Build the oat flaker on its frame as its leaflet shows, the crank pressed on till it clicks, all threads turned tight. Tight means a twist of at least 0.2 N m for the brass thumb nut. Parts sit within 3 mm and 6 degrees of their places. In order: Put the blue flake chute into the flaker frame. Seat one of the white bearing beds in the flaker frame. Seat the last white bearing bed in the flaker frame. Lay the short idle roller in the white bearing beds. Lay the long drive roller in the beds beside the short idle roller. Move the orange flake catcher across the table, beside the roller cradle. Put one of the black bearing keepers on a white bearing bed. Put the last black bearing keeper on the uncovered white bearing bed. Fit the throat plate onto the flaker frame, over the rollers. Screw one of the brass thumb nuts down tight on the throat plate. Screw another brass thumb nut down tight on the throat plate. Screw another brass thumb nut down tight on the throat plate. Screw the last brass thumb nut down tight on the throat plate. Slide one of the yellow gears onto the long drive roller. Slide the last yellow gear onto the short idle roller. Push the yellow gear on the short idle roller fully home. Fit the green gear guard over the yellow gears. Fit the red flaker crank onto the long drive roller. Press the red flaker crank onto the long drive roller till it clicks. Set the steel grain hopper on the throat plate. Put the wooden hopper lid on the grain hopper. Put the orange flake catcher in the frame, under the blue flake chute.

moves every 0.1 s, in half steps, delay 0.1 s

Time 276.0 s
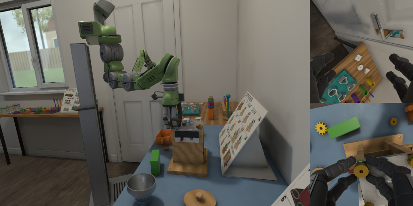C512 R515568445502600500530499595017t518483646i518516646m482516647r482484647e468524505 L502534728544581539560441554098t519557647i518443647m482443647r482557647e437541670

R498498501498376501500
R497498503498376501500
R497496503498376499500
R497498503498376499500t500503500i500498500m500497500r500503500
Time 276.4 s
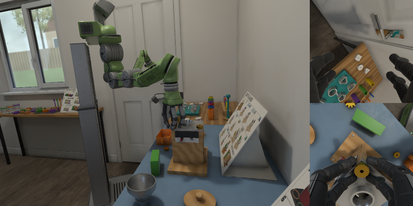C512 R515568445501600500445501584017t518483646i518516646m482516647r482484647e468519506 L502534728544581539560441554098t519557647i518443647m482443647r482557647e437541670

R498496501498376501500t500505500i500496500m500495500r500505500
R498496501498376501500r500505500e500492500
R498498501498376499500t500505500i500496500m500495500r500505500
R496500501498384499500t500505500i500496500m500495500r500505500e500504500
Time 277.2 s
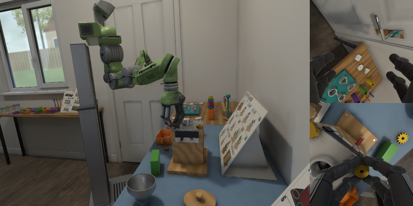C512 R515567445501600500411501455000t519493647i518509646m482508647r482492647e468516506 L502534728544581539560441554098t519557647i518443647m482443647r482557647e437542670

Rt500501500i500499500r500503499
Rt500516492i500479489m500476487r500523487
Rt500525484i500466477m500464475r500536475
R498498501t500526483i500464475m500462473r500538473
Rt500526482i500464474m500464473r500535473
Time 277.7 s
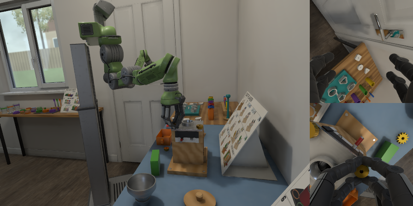C512 R515568445501600500411501455000t519497646i518507646m482504646r482497646e468516506 L502534728544581539560441554098t519557647i518443647m482443647r482557647e437542670

R498496501499502498500
R498498501499530498500t499525483
R498498501500576500500
R498496501502610499500
R498496501502622499500t500527482i500462472m500461470r500537472
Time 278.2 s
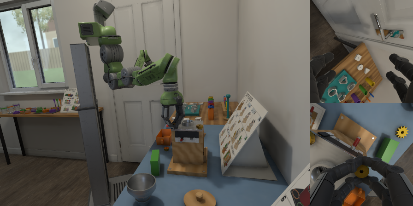C512 R515568445501600499402501478000t519497646i518507646m482504646r482498645e468517506 L502534728544581539560441554098t519557647i518443647m482443647r482557647e437542670

R498498501502624499500t500530478i500458467m500457464r500541466
R498496501502624499500t500533475i500455462m500454458r500544461
R496496501502624499500t499534473i500454459m500452455r500545458
R496498501502622499500
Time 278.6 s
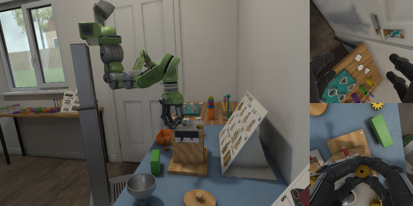C512 R515568445502600500421501561000t519497645i518506646m482505647r482497645e468522505 L502534728544581539560441554098t519557647i518443647m482443647r482557647e437542670

R499498502502622499500
R499496502502624499500r500544459
R499496502502624499500
R499498502502624499500
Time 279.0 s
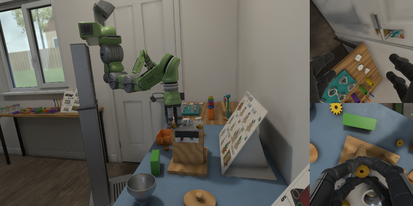C512 R515568445502600499498501600000t519498645i518506646m482504647r482499645e469527504 L502534728544581539560441554098t519557647i518443647m482443647r482557647e437542670

R499496502502624499500e504506499
R499496502502622499500e502498499
R499498502502622499500e502496499
R499496502502624499500e502498499
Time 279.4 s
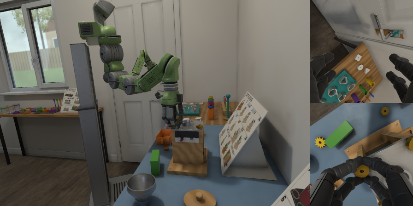C512 R515568445501600499576499565000t519498645i518506646m482505647r482499644e469529504 L502534728544581539560441554098t519557647i518443647m482443647r482557647e437541670

R501496502502624499500m500451453e502498499
R501496502501624498500e502498499
R499496502501624498500e502498499
R498496501502624499500e500498500
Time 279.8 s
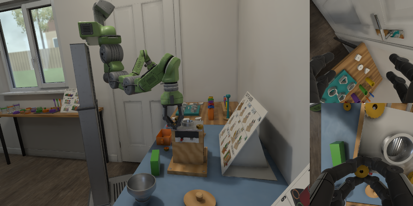C512 R515568445501600499598499483000t519498645i518506646m482506648r482499644e470529504 L502534728544581539560441554098t519557647i518443647m482443647r482557647e437542670

R500496500502622499500r500544460e502498499
R500496500502622499500e500500500
R498496501501598498500t500530477i500457464m500453458r500540465
R499498502500556500500t500514490i500474484m500471480r500522485
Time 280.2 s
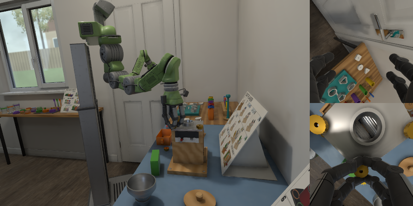C512 R515568445501600500549499413000t519498645i518506646m482507648r482499644e470529504 L502534728544581539560441554098t519557647i518443647m482443647r482557647e437542670

R499498502500494500500t500493500i500501499m500498495r500496499
R499498502498430501500t499486502i500511502m500509499r500485503
R497498503498390501500m500508499r500486503
R497498505498376501500i500509502r500488503
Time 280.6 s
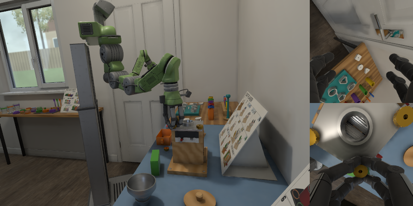C512 R515568445501600499547499412000t519492645i518507645m482509646r482495644e470529504 L502534728544581539560441554098t519557647i518443647m482443647r482557647e437542670

R497498503498374501500
R496498501498376501500r500498500
R496498501498376501500
R498498501498376501500
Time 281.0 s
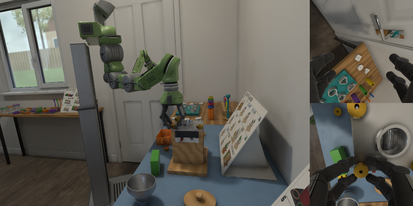C512 R515568445501600499598499481016t518484647i518516647m482516646r482484647e469525505 L502534728544581539560441554098t519557647i518443647m482443647r482557647e437542670

R498498501498376501500
R498498501498376501500
R499498502498376501500
R497498503498376501500
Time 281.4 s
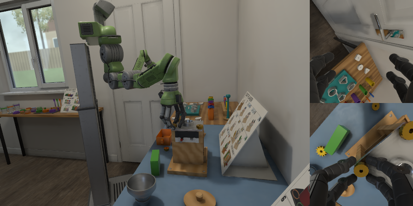C512 R515568445502600499576499565016t518484647i518516647m482516646r482484647e468521506 L502534728544581539560441554098t519557647i518443647m482443647r482557647e437542670

R496498501498376501500
R498498501498376501500
R498496501498376501500
R499496502498376501500e501490502
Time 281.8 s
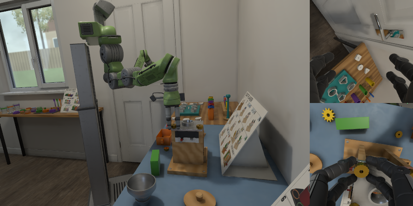C512 R515568445501600500498500600016t518484647i518516647m482516646r482484647e468517506 L502534728544581539560441554098t519557647i518443647m482443647r482557647e437542670

R496498501498376499500e500500500
R497500503498376501500e500502500
R498498501498376501500t500505500i500495500m500495500r500505500e500500500
R498498501498374501500e500500500
